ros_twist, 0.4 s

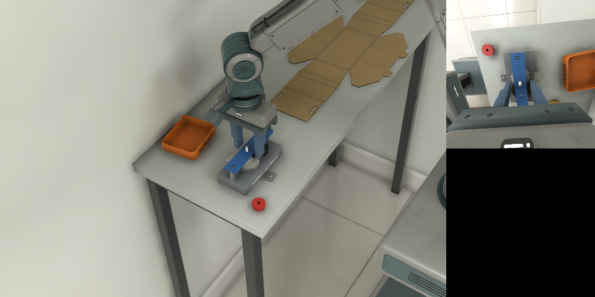R 465 225 67, 0 -1 -100, 100 3 0, 40. Camera -96 917 961, 48 -52 -71, -79 -61 -8

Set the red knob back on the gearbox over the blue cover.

twist: {linear: {x: -0.012, y: 0.010, z: 0.069}, angular: {x: 0.00, y: 0.00, z: 0.04}}
gripper: {position: 0.043}
